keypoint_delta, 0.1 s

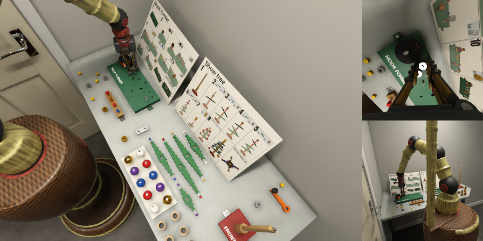R -250 832 742, 0 100 0, 99 0 17, 21. Base. Camera 877, 1 89 46, 100 -1 0

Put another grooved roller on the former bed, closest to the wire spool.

R500504499519500504479499497 B500500500
